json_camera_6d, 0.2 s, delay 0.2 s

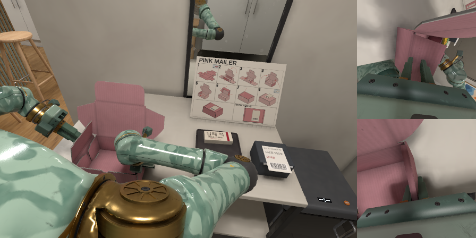R -129 169 696, 1 45 89, 99 11 -6, 9. L -346 66 649, 70 60 37, 70 -50 -51, 20. Base. Camera 597, 5 -78 -63
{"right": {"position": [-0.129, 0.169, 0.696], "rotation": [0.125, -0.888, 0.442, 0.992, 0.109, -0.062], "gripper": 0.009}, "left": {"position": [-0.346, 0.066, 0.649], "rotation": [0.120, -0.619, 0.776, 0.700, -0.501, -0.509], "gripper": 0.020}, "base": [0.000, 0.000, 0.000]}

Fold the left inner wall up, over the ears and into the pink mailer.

{"right": {"position": [-0.129, 0.170, 0.697], "rotation": [0.125, -0.890, 0.438, 0.992, 0.109, -0.062], "gripper": 0.000}, "left": {"position": [-0.335, 0.074, 0.654], "rotation": [0.121, -0.623, 0.773, 0.787, -0.414, -0.457], "gripper": 0.052}, "base": [0.000, 0.000, 0.000]}
